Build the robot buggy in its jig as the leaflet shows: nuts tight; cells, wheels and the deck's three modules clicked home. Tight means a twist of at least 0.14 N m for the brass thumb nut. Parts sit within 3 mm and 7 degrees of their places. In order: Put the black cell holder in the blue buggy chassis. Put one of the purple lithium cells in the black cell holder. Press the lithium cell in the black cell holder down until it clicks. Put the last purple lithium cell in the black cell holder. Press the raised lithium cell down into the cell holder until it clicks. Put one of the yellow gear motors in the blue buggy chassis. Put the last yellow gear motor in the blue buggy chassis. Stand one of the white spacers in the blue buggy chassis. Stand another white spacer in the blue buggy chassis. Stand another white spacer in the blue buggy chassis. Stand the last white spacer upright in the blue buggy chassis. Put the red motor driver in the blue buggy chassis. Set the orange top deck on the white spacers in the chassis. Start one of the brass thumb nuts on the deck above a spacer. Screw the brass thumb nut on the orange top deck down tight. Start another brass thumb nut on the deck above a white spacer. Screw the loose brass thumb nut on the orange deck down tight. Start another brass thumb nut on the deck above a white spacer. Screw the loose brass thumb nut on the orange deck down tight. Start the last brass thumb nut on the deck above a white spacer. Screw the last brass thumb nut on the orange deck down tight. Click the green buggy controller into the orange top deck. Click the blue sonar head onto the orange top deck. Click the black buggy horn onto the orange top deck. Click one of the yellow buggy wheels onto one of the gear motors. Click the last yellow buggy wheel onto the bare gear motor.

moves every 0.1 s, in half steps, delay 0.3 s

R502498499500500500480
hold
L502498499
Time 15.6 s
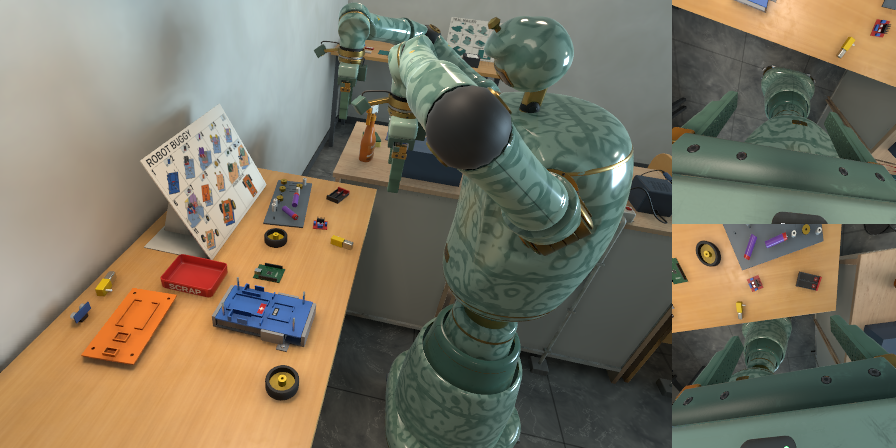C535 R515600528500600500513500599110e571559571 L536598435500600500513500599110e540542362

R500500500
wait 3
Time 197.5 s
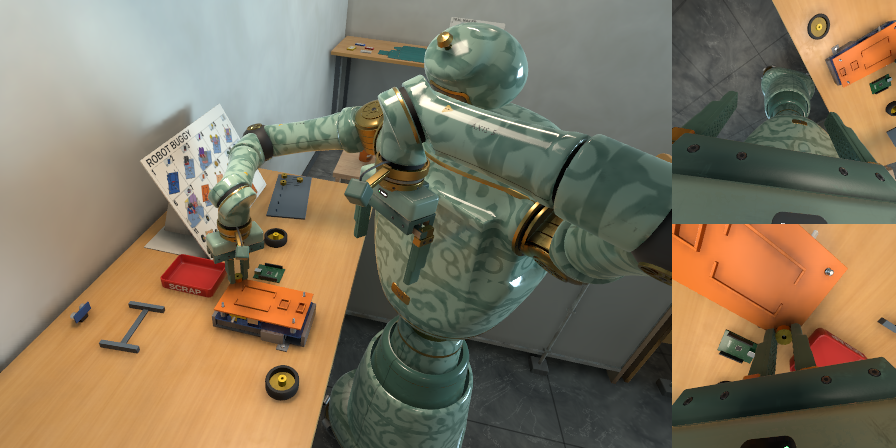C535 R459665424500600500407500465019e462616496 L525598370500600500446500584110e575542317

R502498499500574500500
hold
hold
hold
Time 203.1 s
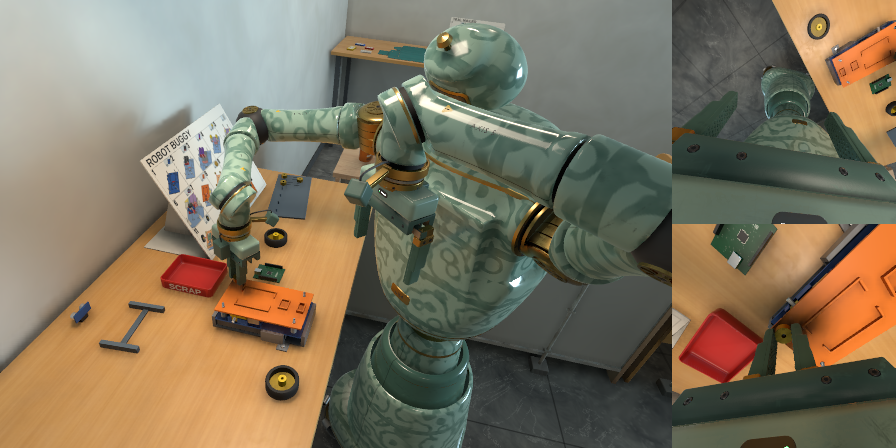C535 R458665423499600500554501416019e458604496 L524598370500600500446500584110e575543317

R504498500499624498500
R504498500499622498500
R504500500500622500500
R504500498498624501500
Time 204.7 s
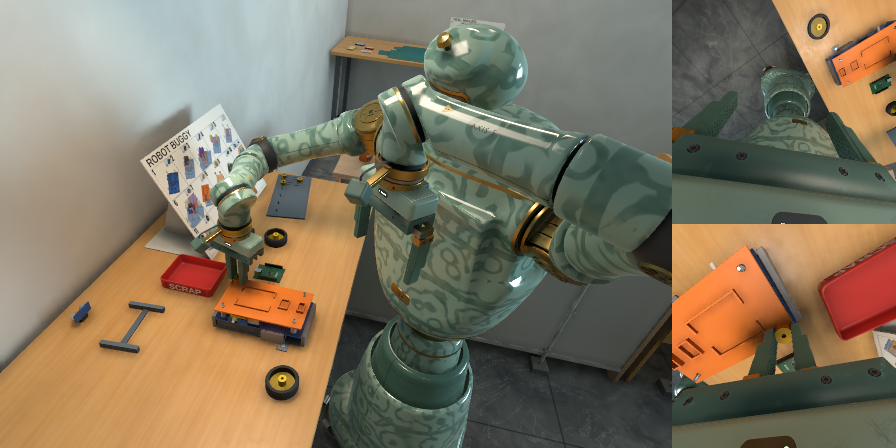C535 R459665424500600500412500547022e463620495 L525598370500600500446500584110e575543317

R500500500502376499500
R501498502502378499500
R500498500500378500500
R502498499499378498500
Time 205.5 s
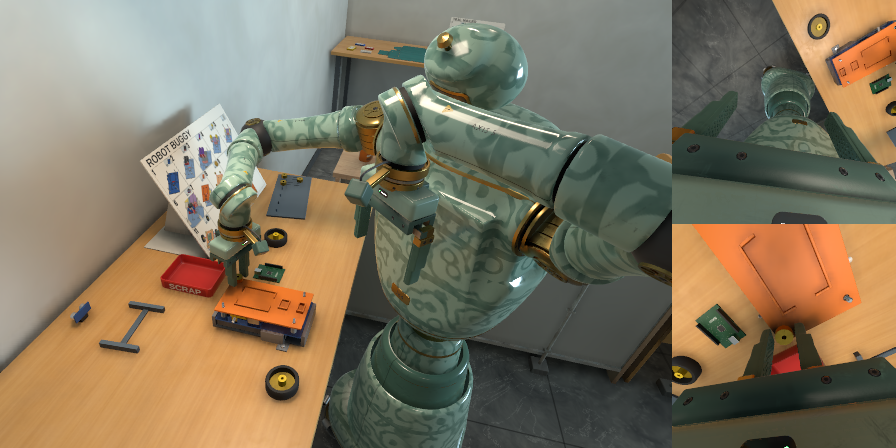C535 R459665423500600500469500405027e459608496 L525598370500600500446500584110e575543317

R500498500500376500500
R500498500500378500500
R500498500500378500500
R502498499500376500500
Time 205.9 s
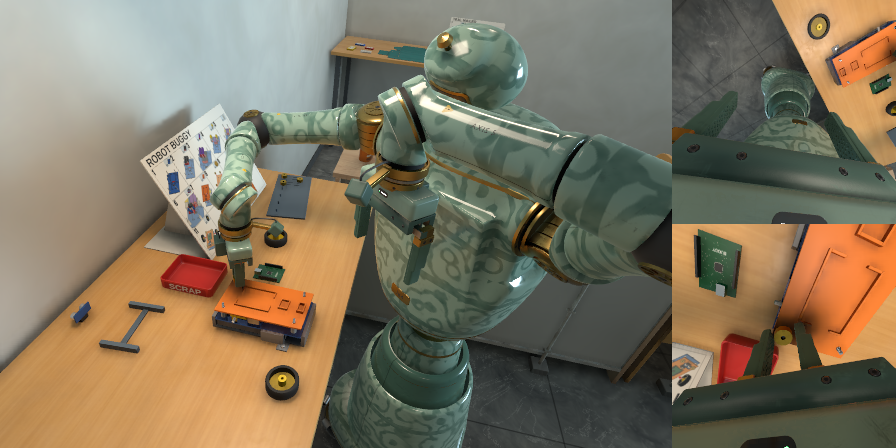C535 R459665423500600500563500422027e458603496 L525598370500600500446500584110e575543317

R502498499500376500500
R503500501500376500500
R501500502500376500500
R500498500500378500500
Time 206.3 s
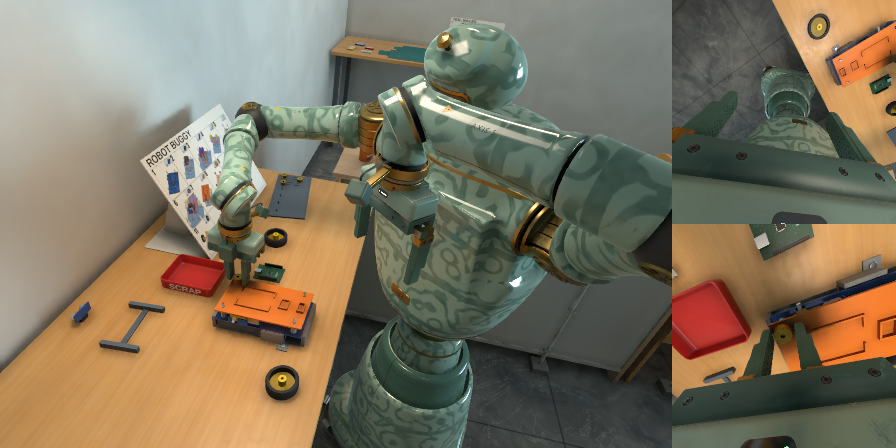C535 R459665423500600500599500488027e457598495 L525598370500600500446500584110e575543317

R502498499500378500500
R502498499500378500500
R500500500500376500500
R500500500500378500500
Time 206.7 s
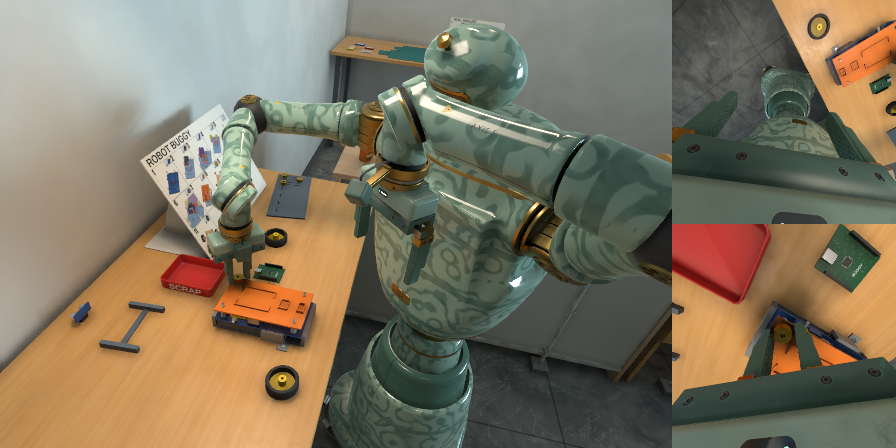C535 R459665423500600500564500577027e457594495 L525598370500600500446500584110e575543317

R501498502500376500500
R503498501500378500500e499472492
R502498499501376502500
R500498500501386502500
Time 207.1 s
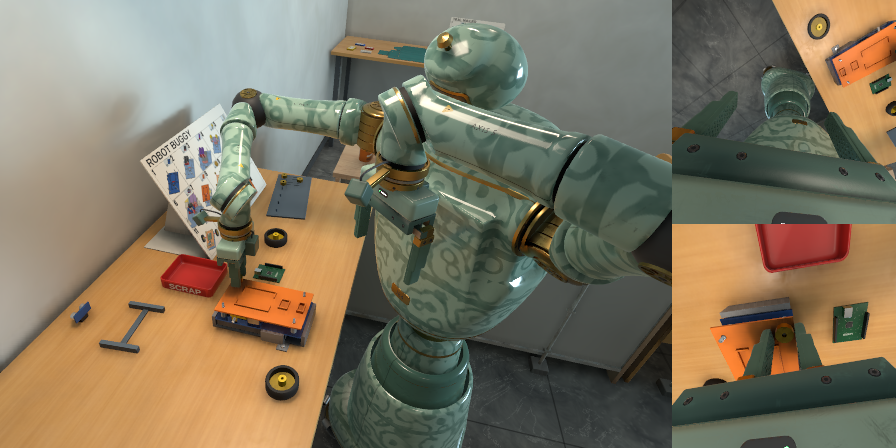C535 R459665423500600499492501600027e457589494 L525598370500600500446500584110e575543317

R501500502502428499500
R500500500500472500500
hold
hold
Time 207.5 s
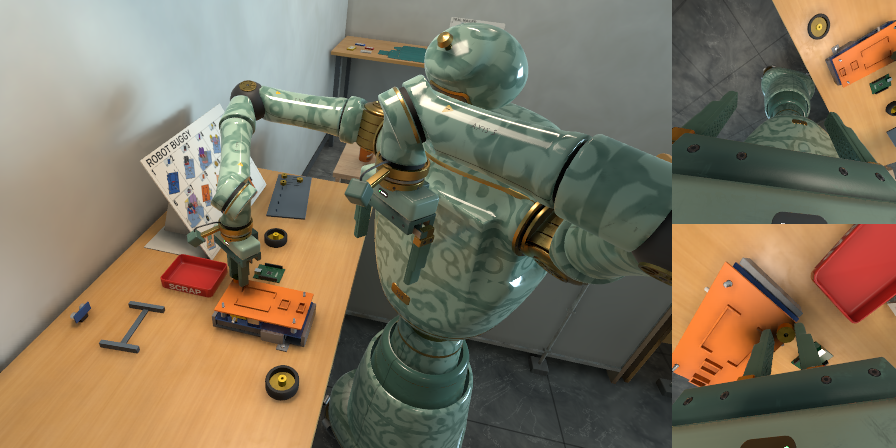C535 R459665423500600500421500561027e456585492 L525598370500600500446500584110e575542317

R501498502500550500486
R501498502500600500500
R504500498499622498500
R504498498499624498500
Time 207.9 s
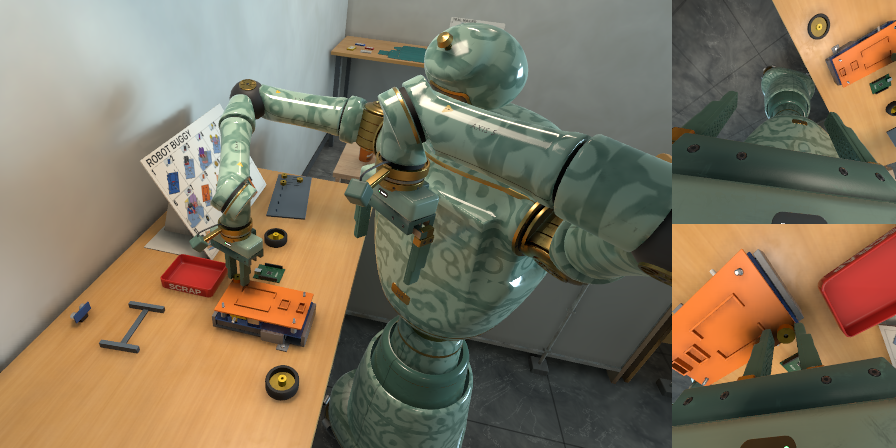C535 R458665424500600500419500559023e456585492 L525598370500600500446500584110e575542317

R504498498499626498492
R504500498500624500500
R504500498500622500500
R504498498498626501500
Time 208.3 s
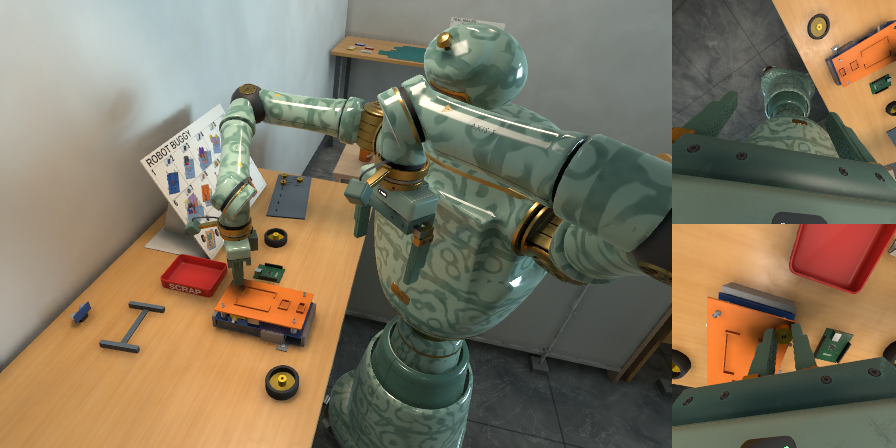C535 R458665424500600500492500600020e457590493 L525598370500600500446500584110e575542317

R504498498497626499500
R504500498497624499500
R503500501500624500500
R503498501500624500500
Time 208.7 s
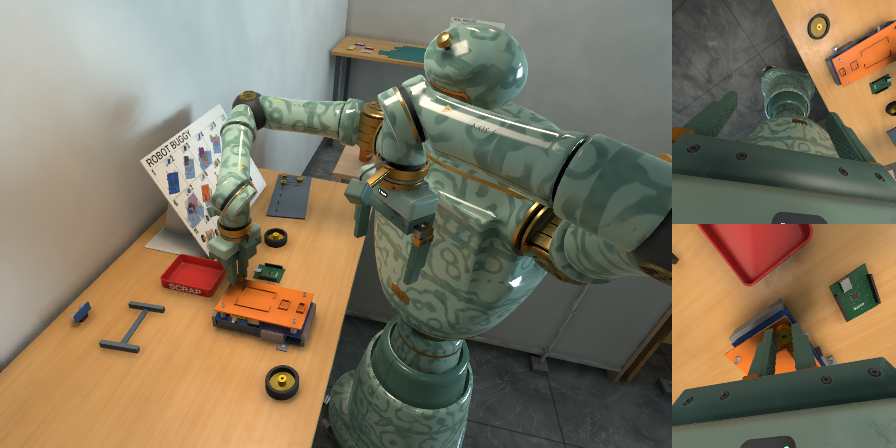C535 R458665424499600500572500570020e457594495 L525598370500600500446500584110e575542317

R503498501500624500500
R504500500498626501500
R504500500498624501500
R504500500500626500500
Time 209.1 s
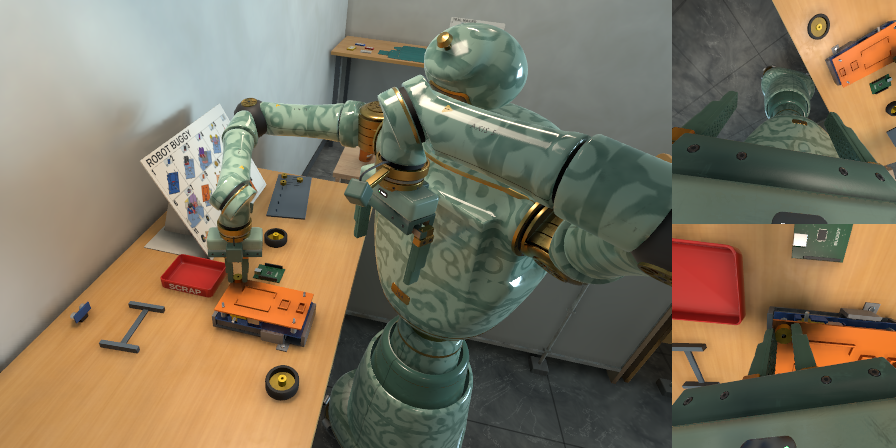C535 R458665423500600500599500489020e458599495 L525598370500600500446500584110e575542317

R504500500499626498500
R504498500499626498500
R504498500499624498500
R504500500500624500500
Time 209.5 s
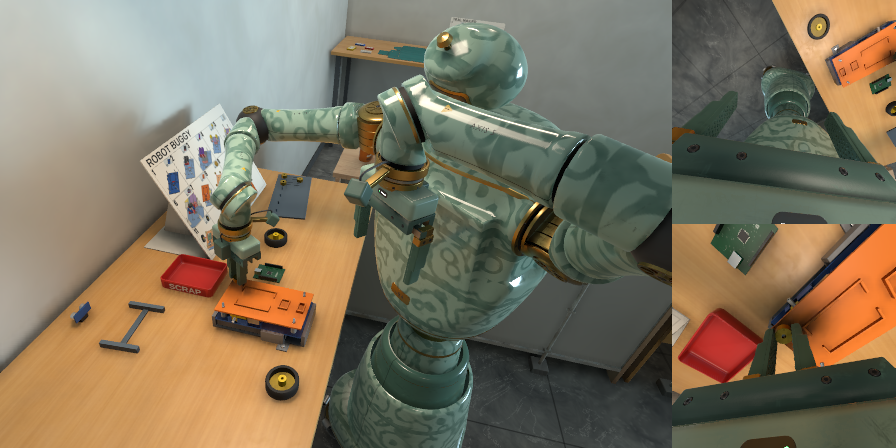C535 R458665424499600500544500410019e459604496 L525598370500600500446500584110e575542317

R504500500500622500500
R504498500499622498500e506522499
R504498498497624499500
R504500498498624501500
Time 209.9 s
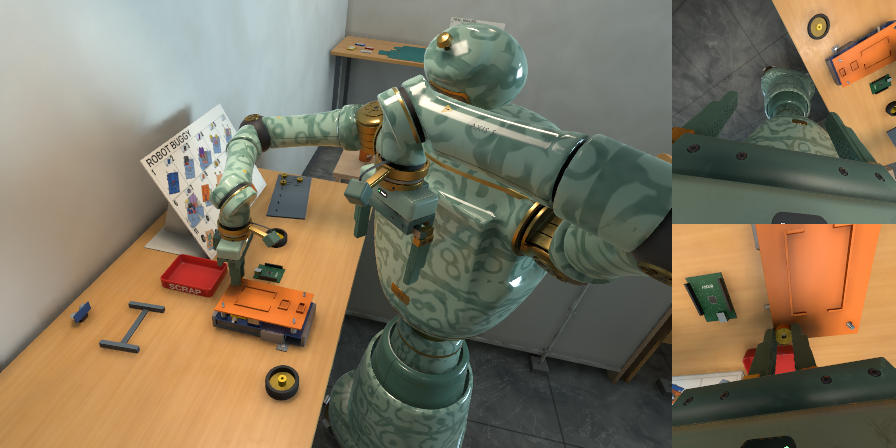C535 R458665424499600501459500409019e460610496 L525598370500600500446500584110e575542317

R504500500500626500500
R504500500500624500500
R504500498498624501500
R504500498498618501500
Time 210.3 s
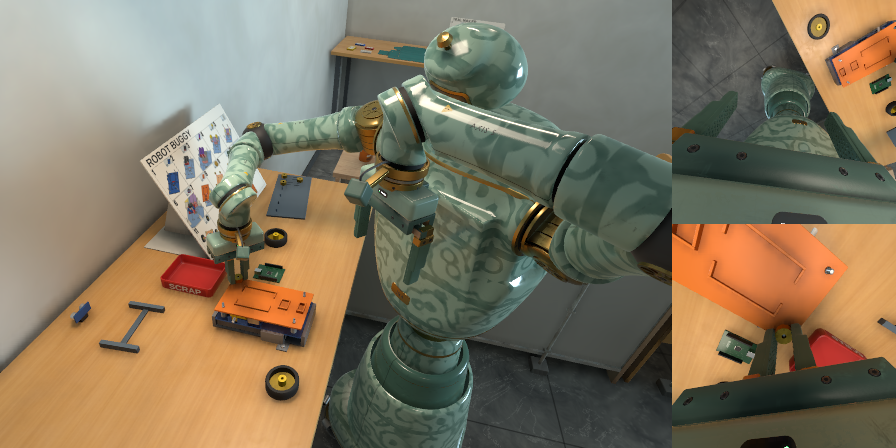C535 R458665424500600500407500464019e462615496 L525598370500600500446500584110e575542317

R502498499500576500500
hold
hold
hold
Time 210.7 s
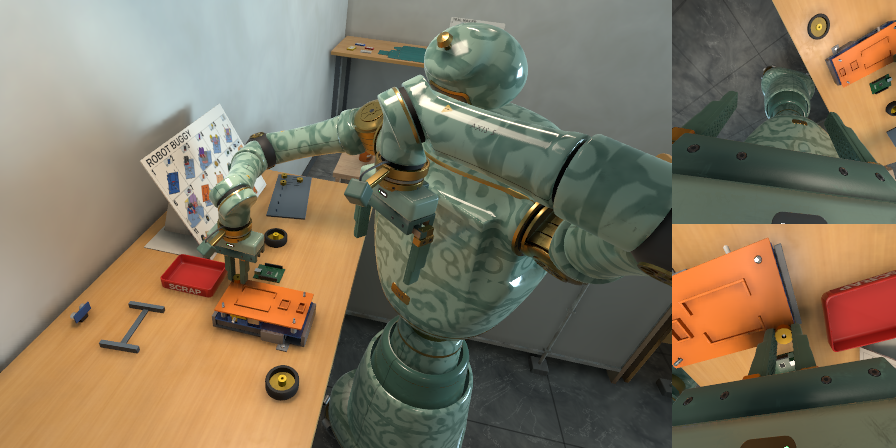C535 R458665423500600501412500547019e463620495 L525598370500600500446500584110e575542317

R503500501499456498510
R504500500499410498508
R502498499500386500500
R500498500500386500500
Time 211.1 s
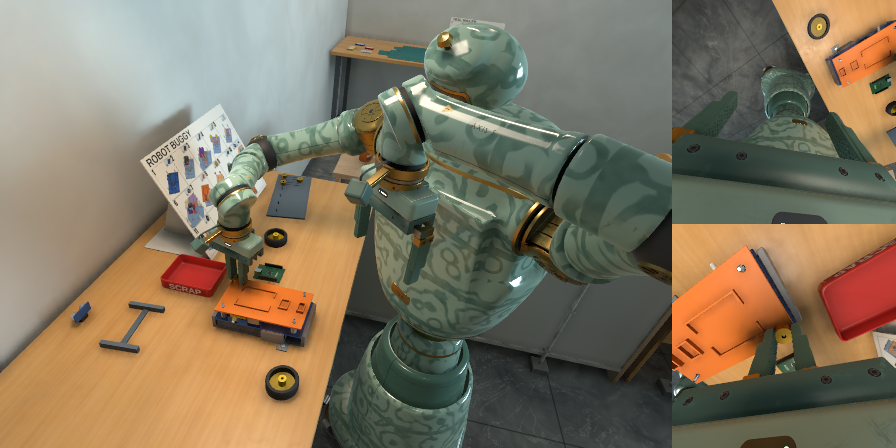C535 R459666423500600501412500547025e463620495 L525598370500600500446500584110e575542317

R500498500500386500500
R501500502500386500500
R501500502500386500500
R501498502500386500500
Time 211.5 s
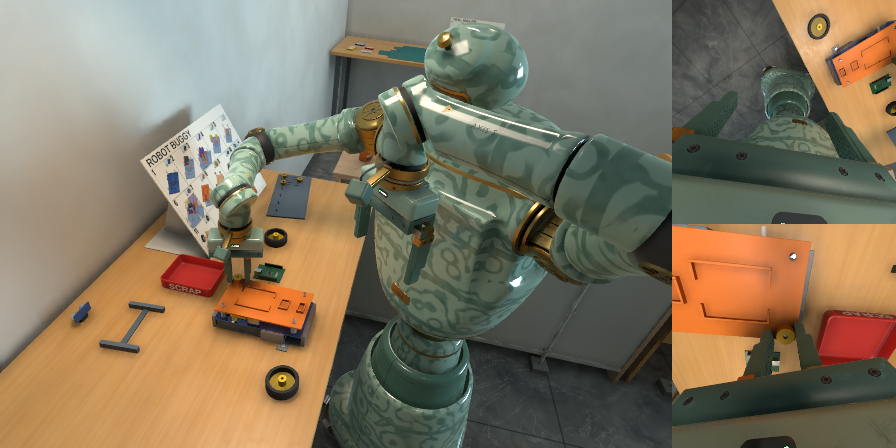C535 R459665423500600500405500470027e461614496 L525598370500600500446500584110e575542317

R502498499500386500500
R502498499500386500500
R500498500500386500500
R500498500500386500500
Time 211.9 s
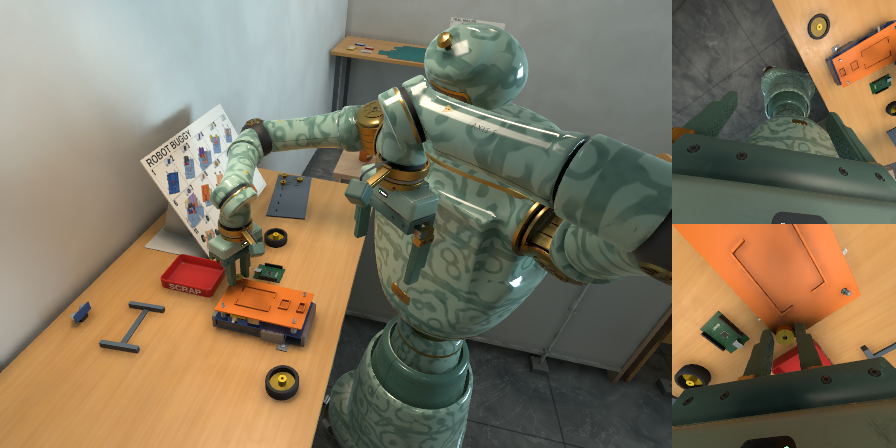C535 R459665424500600500458500409027e460608496 L525598370500600500446500584110e575542317

R500500500500386500500
R501500502500386500500
R501498502500386500500
R502498499500394500500
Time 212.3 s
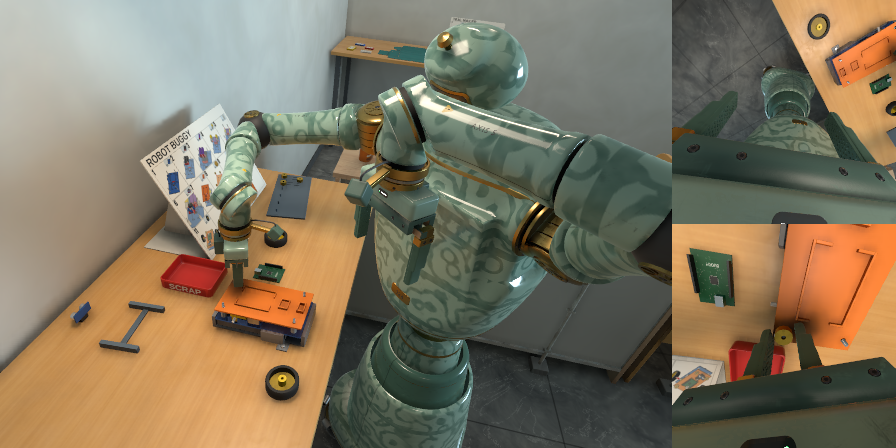C535 R459666423500600500538500407027e458603496 L525598370500600500446500584110e575542317

R502498499500430500500
hold
hold
hold
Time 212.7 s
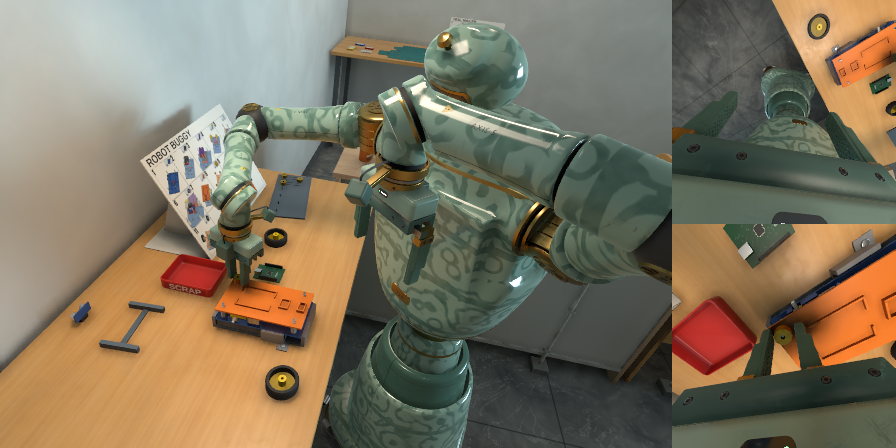C535 R459665423500600500593500463027e458600496 L525598370500600500446500584110e575542317

R500500500500548500486
R500500500500596500500
R504500500500616500500
R504500500500618500500
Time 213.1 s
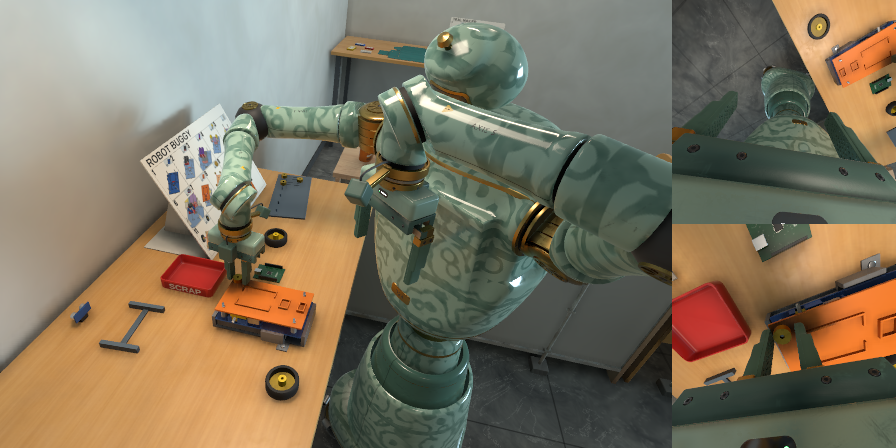C535 R458665424500600500588500453019e458600496 L525598370500600500446500584110e575542317

R504500500500620500492
R504500500500622500500
R504500498500620500500
R504500498500616500500
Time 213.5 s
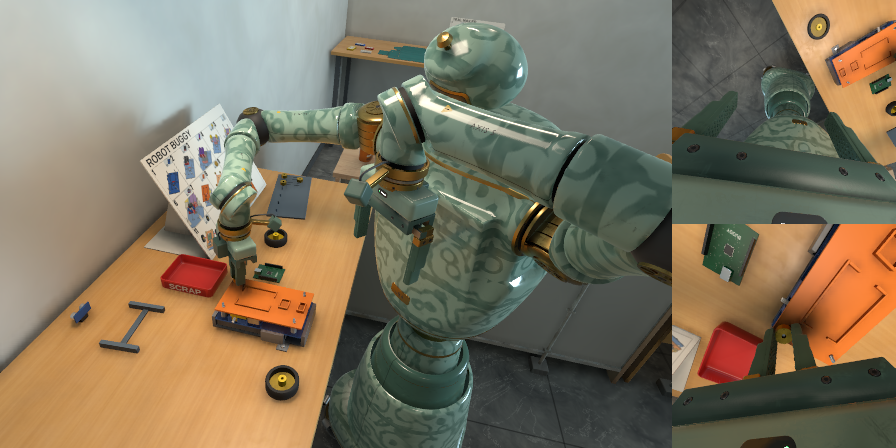C535 R458665424500600500535500406019e459605496 L525598370500600500446500584110e575542317

R502498499500490500500
hold
hold
hold
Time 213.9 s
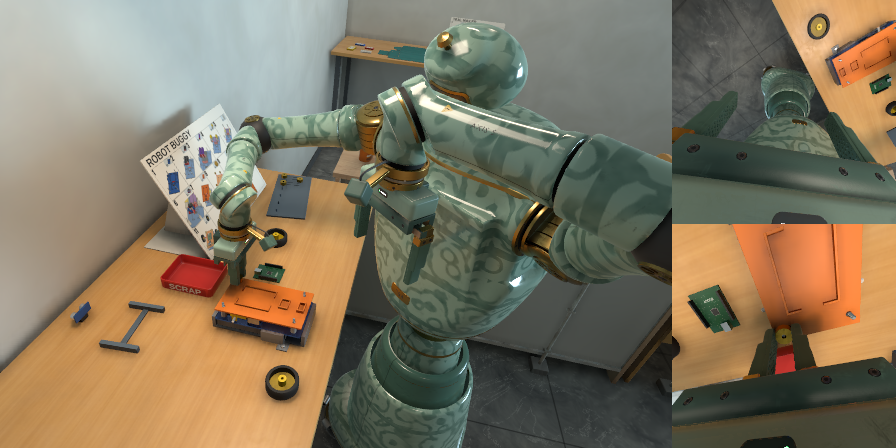C535 R458665424500600501461500408019e460608496 L525598370500600500446500584110e575542317

R503498501
R503498501500502500500
R503498501500522500500
R500498500500546500500
R500498500500544500500
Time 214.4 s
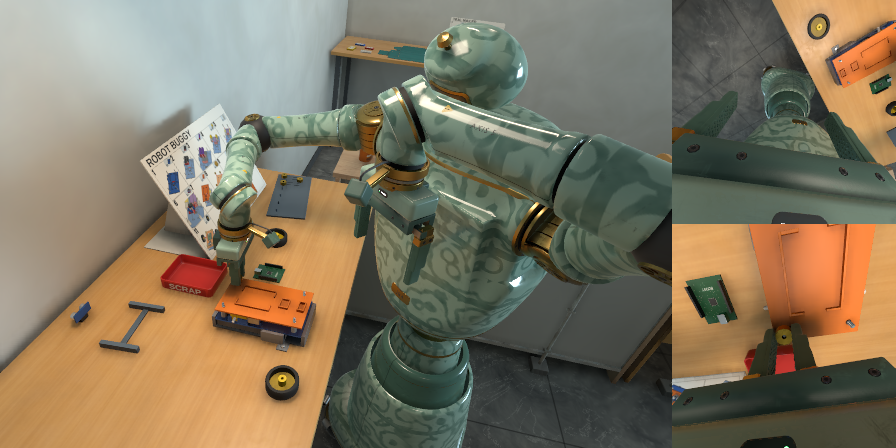C535 R458665424499600501487500401019e459607496 L525598370500600500446500584110e575542317

hold
R500500500500508500500
hold
R499498498500502500510
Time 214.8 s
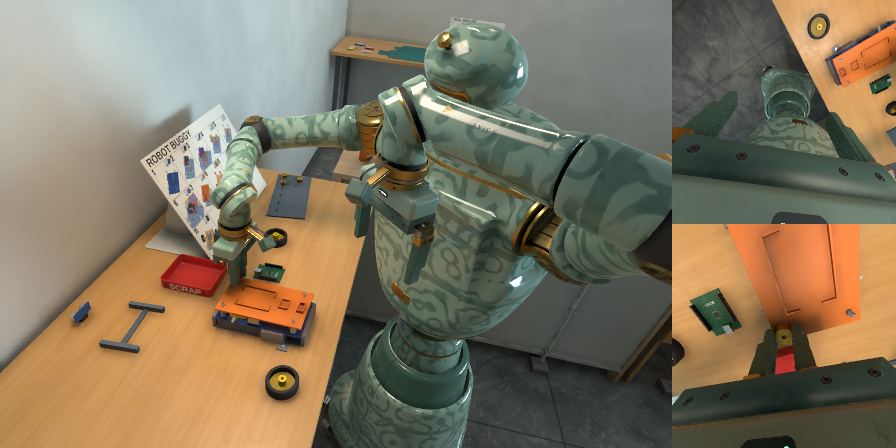C535 R459665424500600501465501406019e460609496 L525598370500600500446500584110e575542317

R499498498500502500508
hold
R503500501
hold
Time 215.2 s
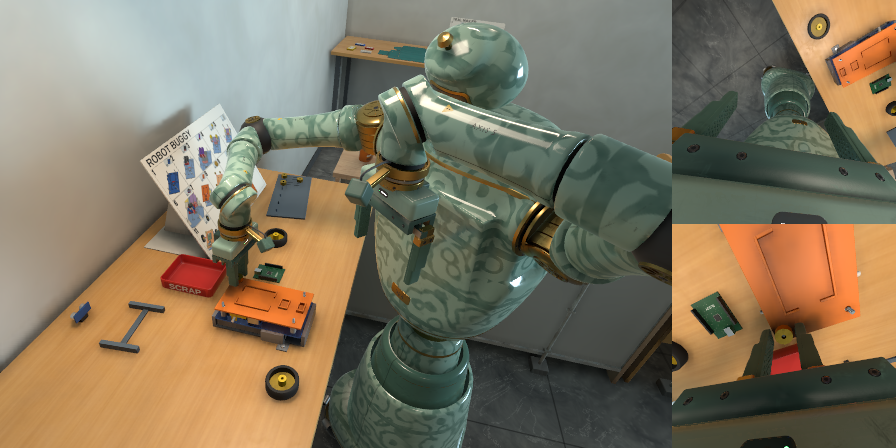C535 R458665424500600501464501407028e460609496 L525598370500600500446500584110e575542317

R501494502
R501486502
R502474510500498500500
R503462527500494500500
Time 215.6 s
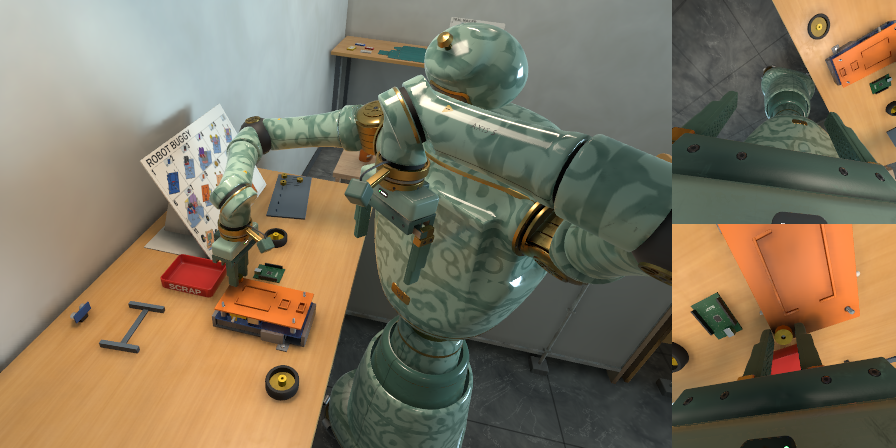C535 R459665424500600501463501407027e460609496 L525598370500600500446500584110e575542317

R507462562500484500500
R509470596500474500506
R512484619500468500500
R513492627500468500500
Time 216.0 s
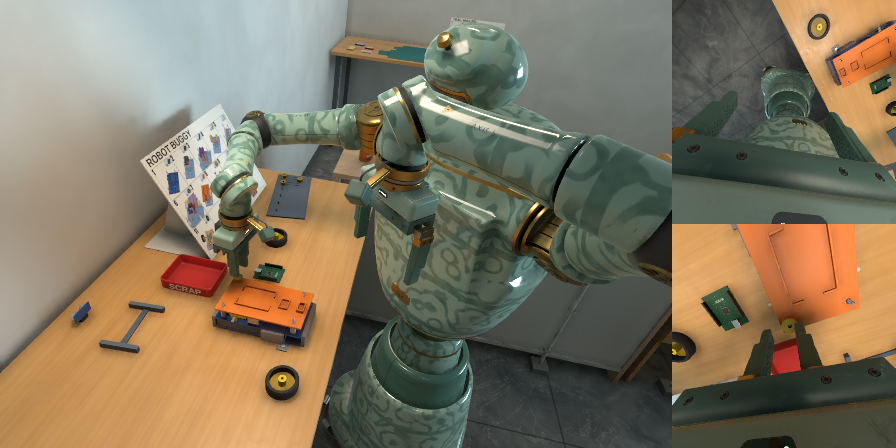C535 R459659430499600501468500405027e461604502 L525598370500600500446500584110e575542317

R513498627502466499500
R511502628502466499500
R511506628502466499500
R511508628502466499500
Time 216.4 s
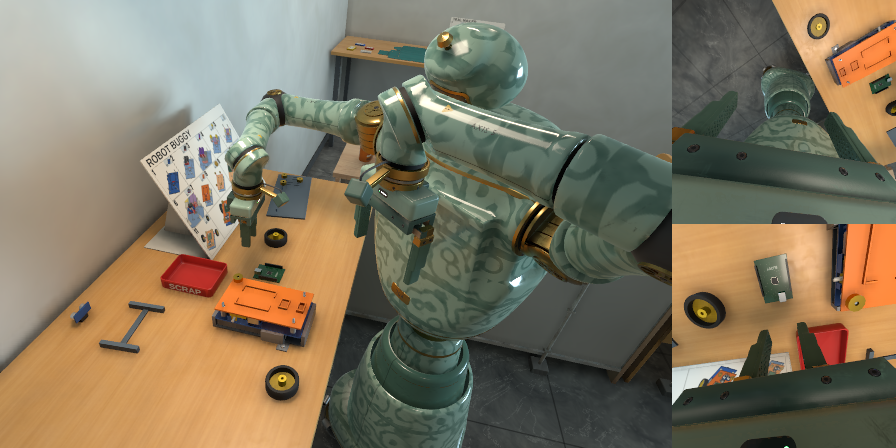C535 R461656455499600500491500400033e474597527 L525598370500600500446500584110e575543317

R513510627502466499500
R512512625502466499500e606446555
R512512625500466500500e608452543
R510514626500466500500
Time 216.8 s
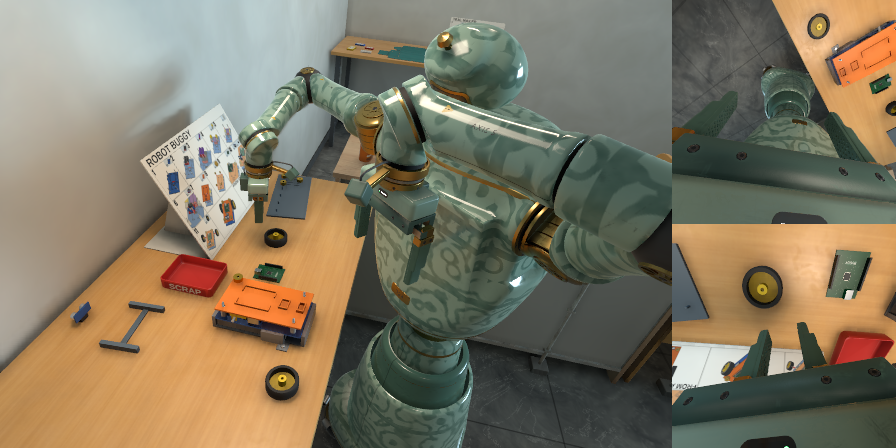C535 R464659485499600500519500402033e495585545 L525598370500600500446500584110e575543317

R511516628502466499500
R513516627502466499500
R512518625502466499500e561470504
R512520625502466499500e549484503
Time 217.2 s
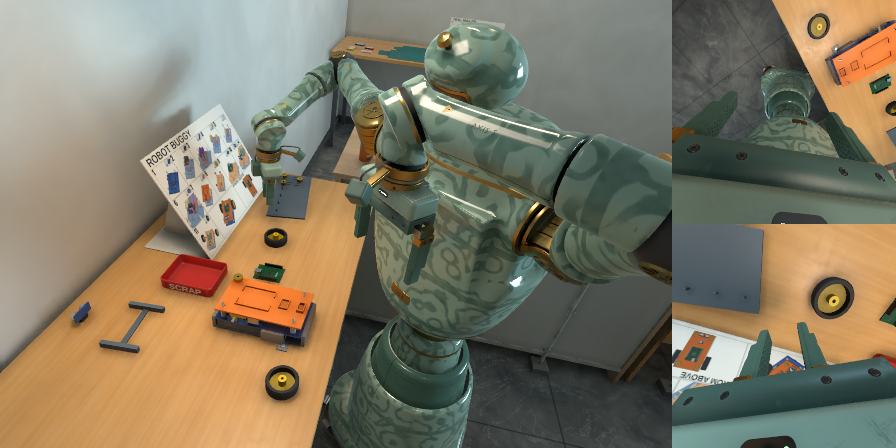C535 R466662508499600500539500408033e516575552 L525598370500600500446500584110e575542317

R510524624500466500500e536492502
R510526624500466500500e525500502
R511528617502466499500
R510530611502468499500
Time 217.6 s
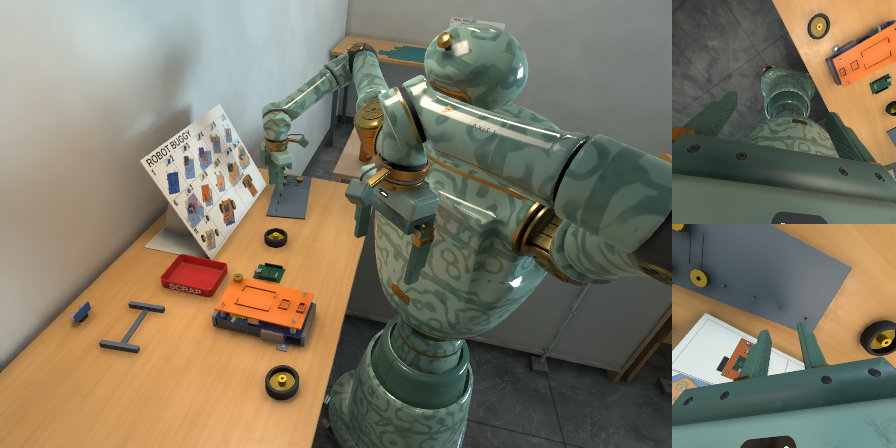C535 R468666534500600499560500420033e527571552 L525598370500600500446500584110e575542317

R508526586501476502500
R506520554501484502500
R502512525502490499500
R499504509502496499500
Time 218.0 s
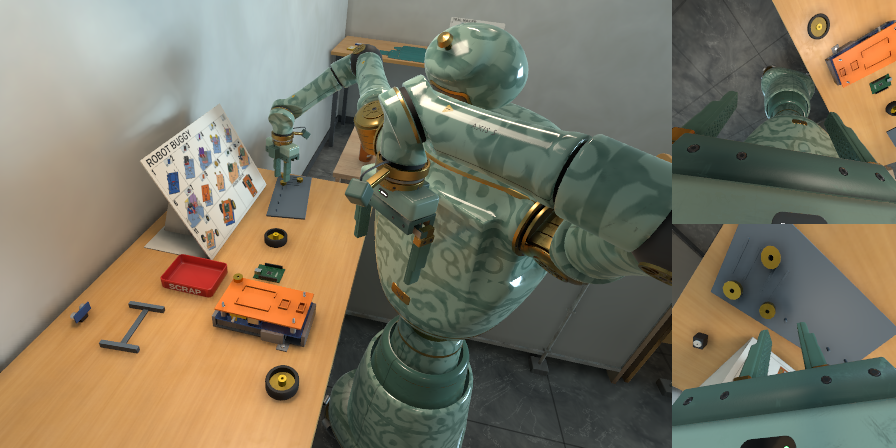C535 R470672557500600499576500435033e528573553 L525598370500600500446500584110e575543317

R500500500
hold
hold
hold
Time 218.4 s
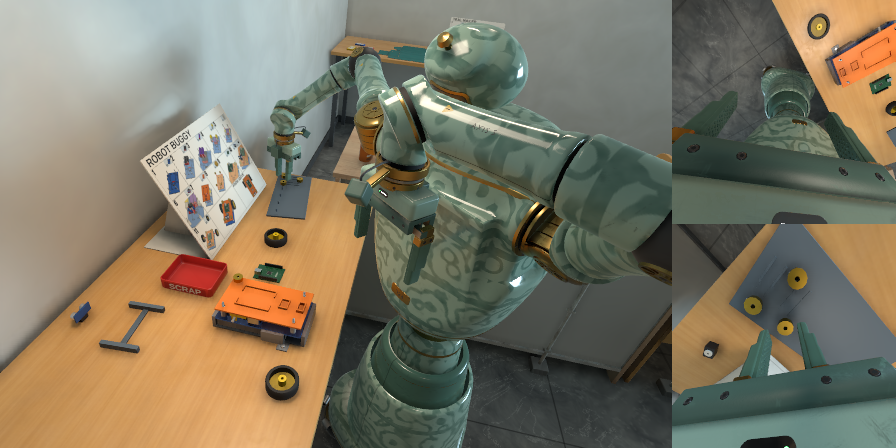C535 R470674560500600500578500438033e528574553 L525598370500600500446500584110e575542317

R502512499
R501522497
R499526498
R500522500
R500512500
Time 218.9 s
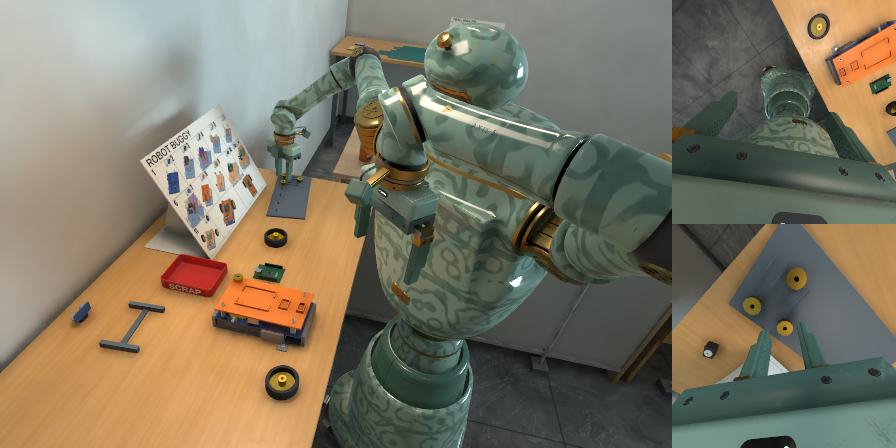C535 R471675560500600500578500438033e527575553 L525598370500600500446500584110e575542317

hold
hold
R502498499500500500467
Re505506502
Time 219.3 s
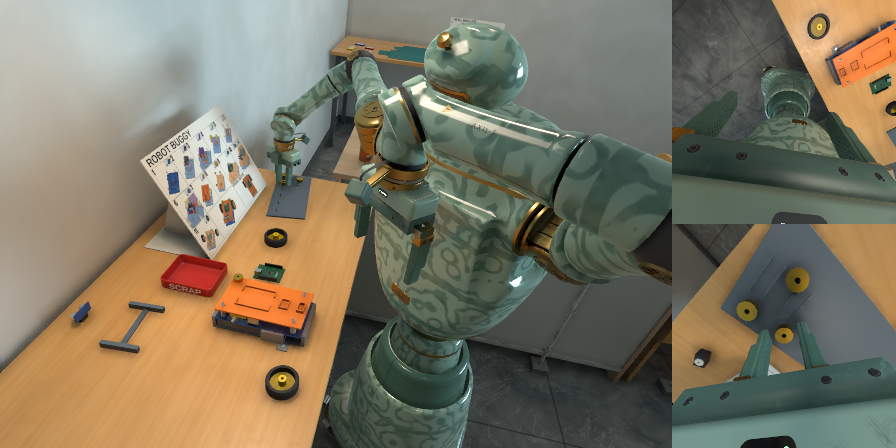C535 R470679560500600500578500438033e525576553 L525598370500600500446500584110e575542317

hold
R501500502
hold
hold
R500494500
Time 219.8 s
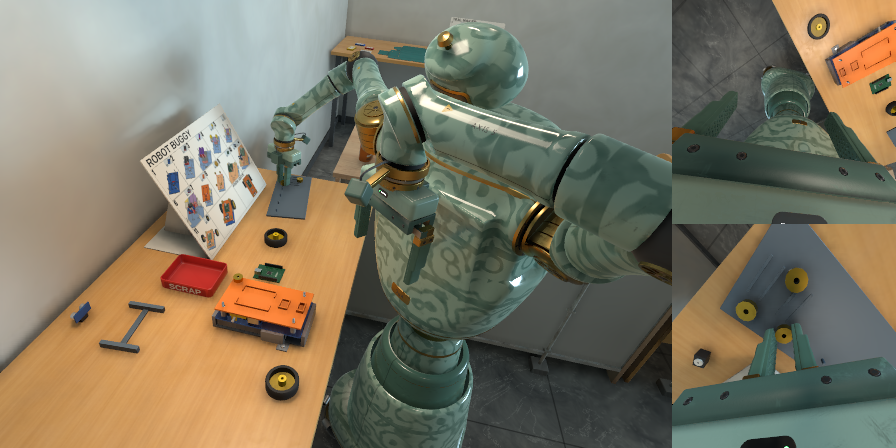C535 R470679560500600500578500438020e526577554 L525598370500600500446500584110e575542317

R497484497500498500500
R482474488500490500500
R467466473500478500500
R456460438500456500500
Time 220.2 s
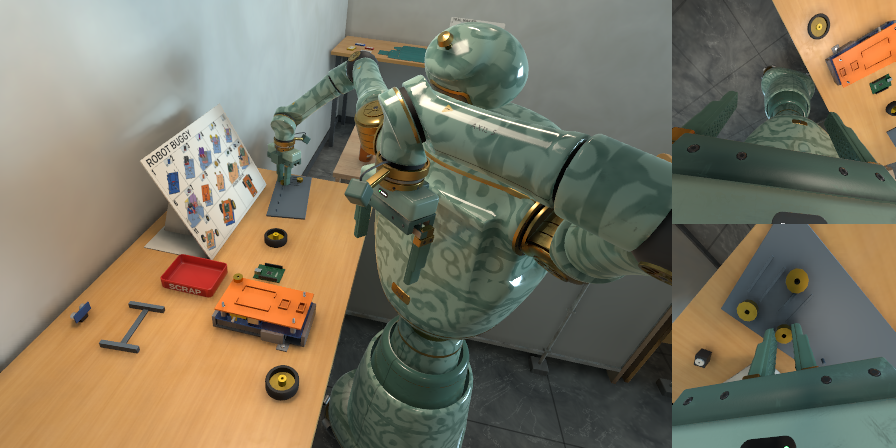C535 R470677559500600500579500439020e526576554 L525598370500600500446500584110e575542317

R460460406499434498500e475486493
R472464384499424498500e475490493
R486470376500420500500e475490493
R498476373500420500500e471494493
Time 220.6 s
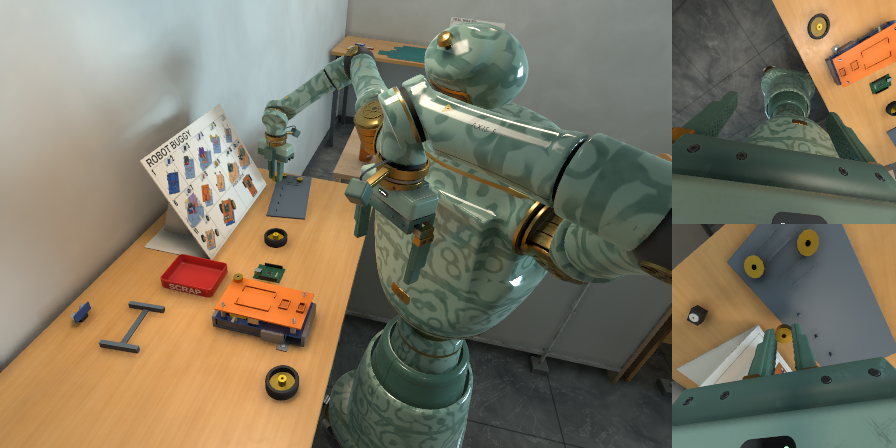C535 R462670548500600500593500464020e522573552 L525598370500600500446500584110e575542317

R503480370499420498500e465500493
R510484372499422498500e457508492
R514486370497420499500
R520488374497422499500
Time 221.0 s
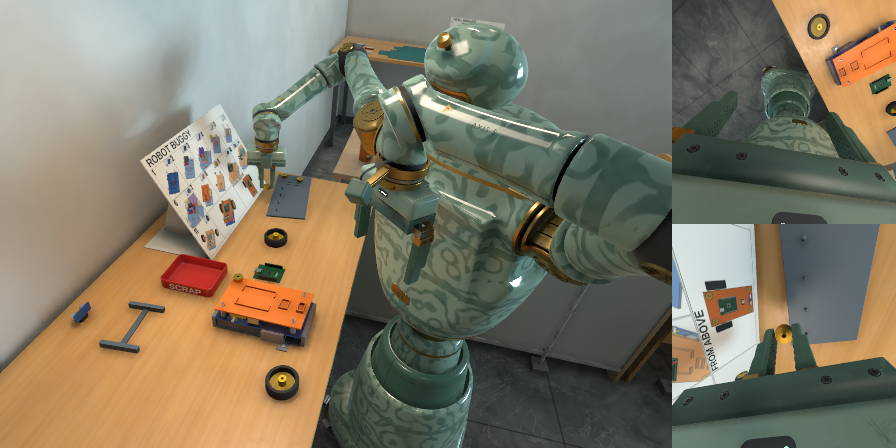C535 R461665522500600501598500521020e516572551 L525598370500600500446500584110e575543317

R522488373500422500500
R525488372500420500500
R528490373499420498500
R532492376499420498500
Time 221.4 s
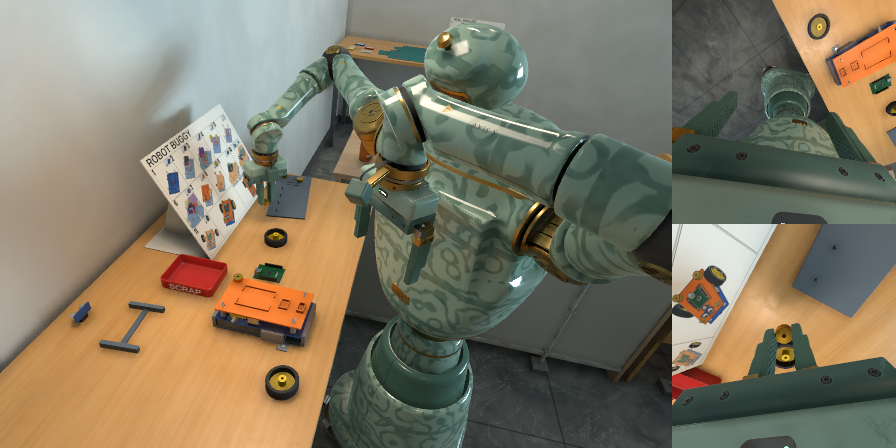C535 R465662495500600500570500571020e503576548 L525598370500600500446500584110e575542317

R534494377498422501500
R538494375498422501500e408592422
R540494376500420500500
R543494377500420500500
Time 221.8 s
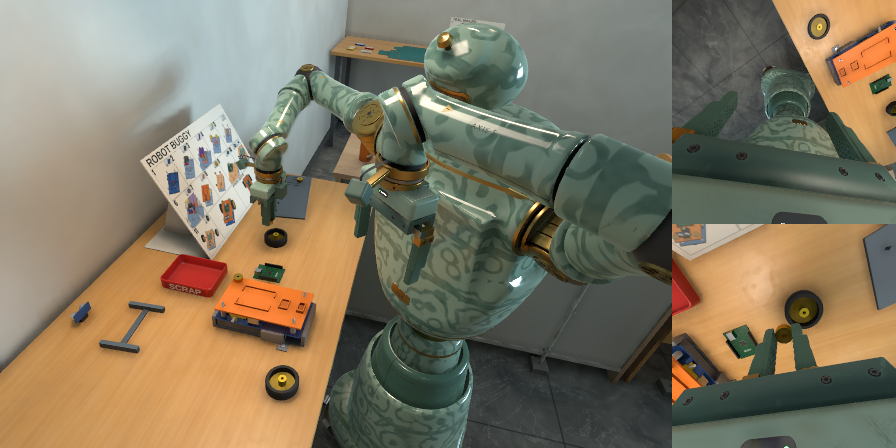C535 R472660465500600500512500599020e485591538 L525598370500600500446500584110e575542317

R548496377499422498500
R551496380499422498500
R556496382500420500500
R560496387500422500500e453486350
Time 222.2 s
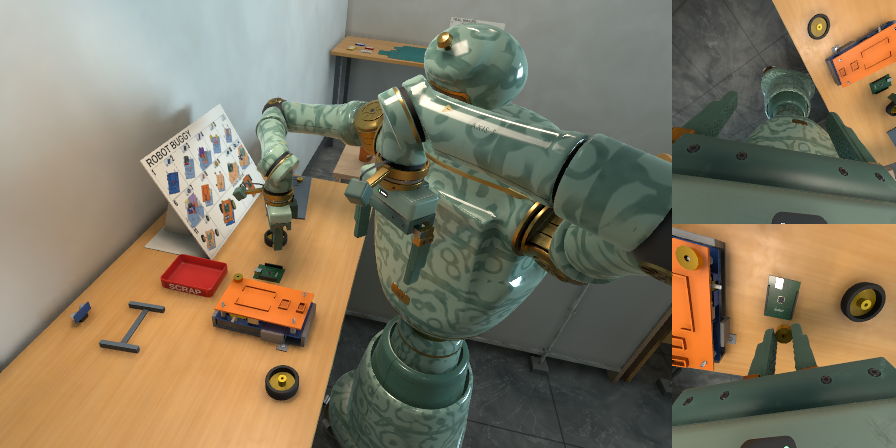C535 R480659443500600500463500593020e467607514 L525598370500600500446500584110e575542317

R559496399497430499500e468462364
R545498428497448499500e483462400
R531498456499466498500e495480437
R517498480499484498500e499492472
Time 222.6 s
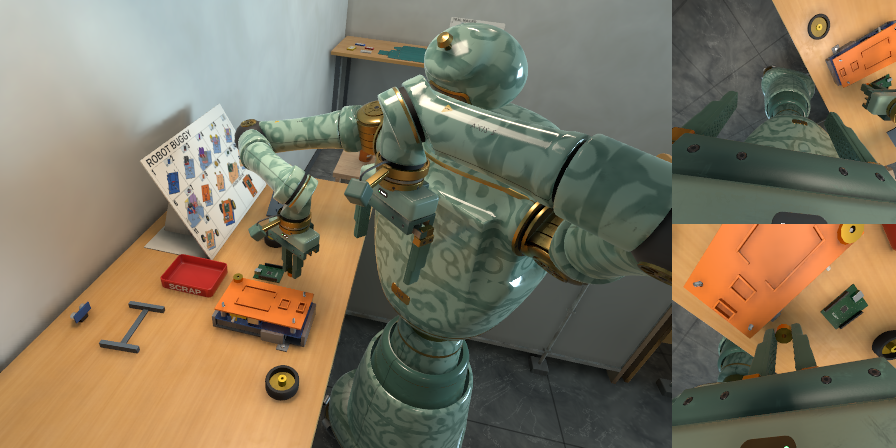C535 R493658417499600501416499555020e457606483 L525598370500600500446500584110e575542317

hold
hold
hold
R501502502
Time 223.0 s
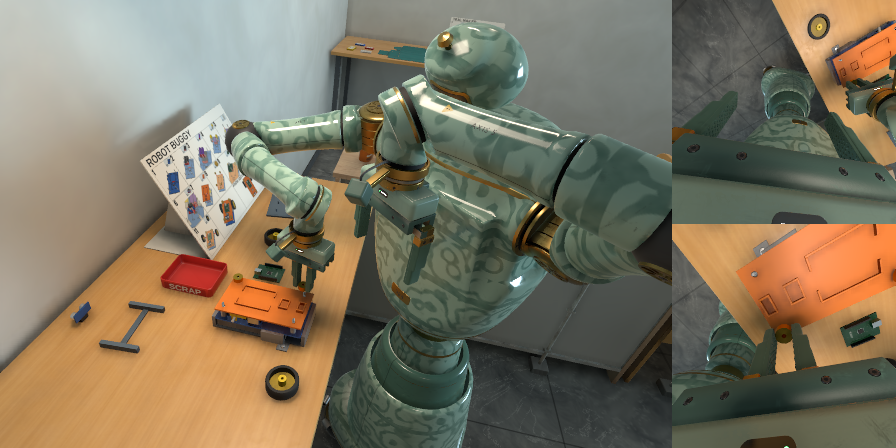C535 R496658413500600500411500546020e456603474 L525598370500600500446500584110e575542317

R502504506
R506506508500502500500
R506506508
R506506508
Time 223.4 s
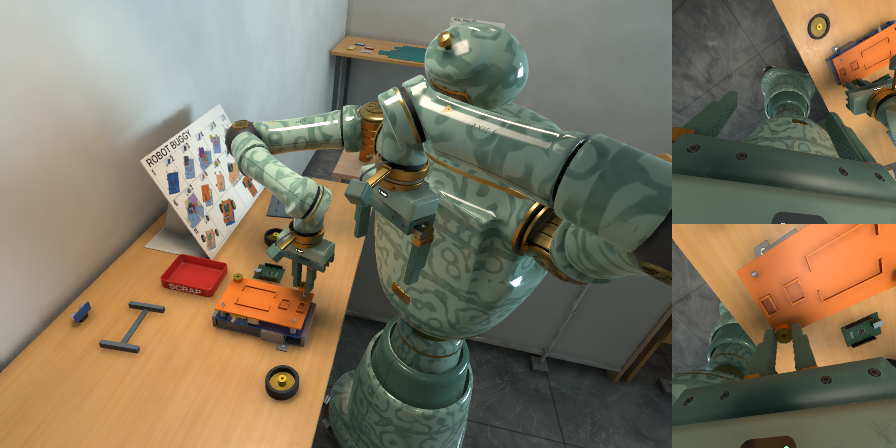C535 R496659414500600500411500546020e456603475 L525598370500600500446500584110e575542317

R503508507
R502510504
R501510502
R500510500
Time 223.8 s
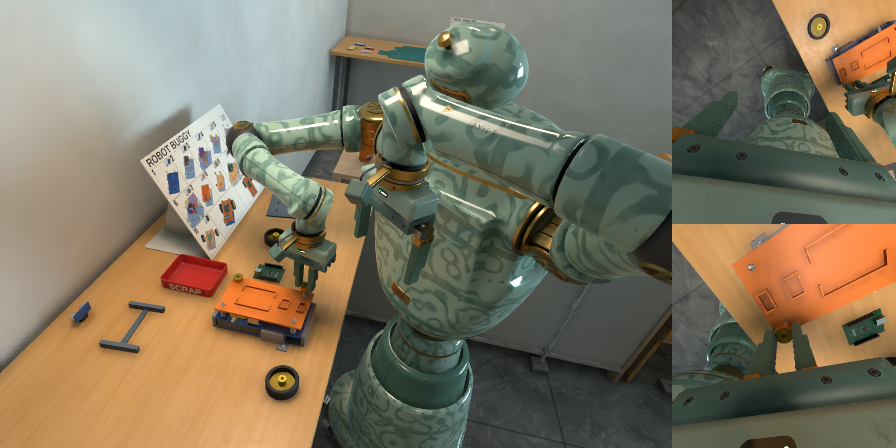C535 R497660416500600500412500547020e456604476 L525598370500600500446500584110e575542317

R499510498
R499508498
R502506499
R502504499
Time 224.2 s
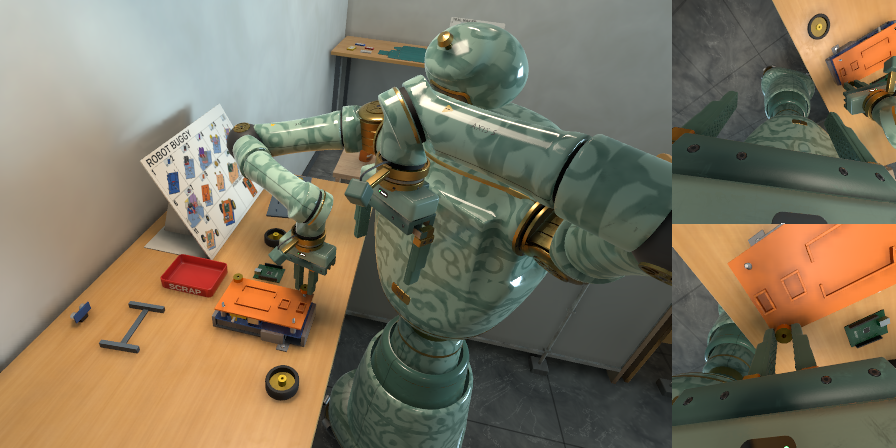C535 R497663415500600500412500547020e456605476 L525598370500600500446500584110e575542317

R503506501
R503508501e498494501
R502506499e497488497
Re497492499
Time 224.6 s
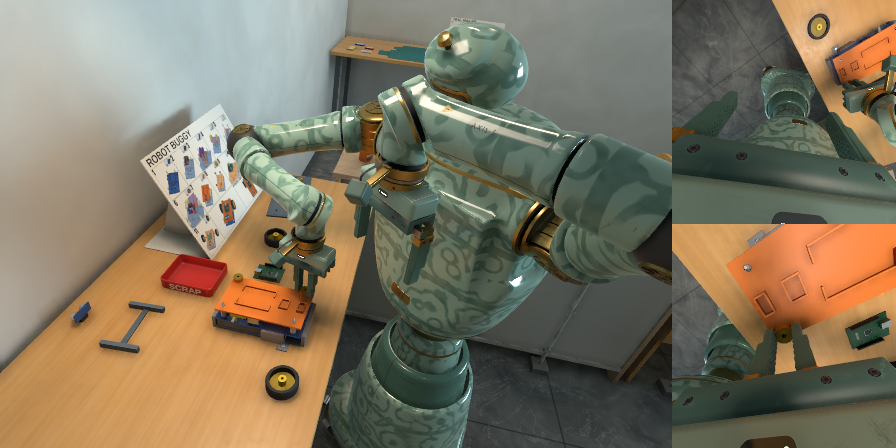C535 R496664415500600500412500547020e457606476 L525598370500600500446500584110e575542317

hold
hold
hold
R500500500
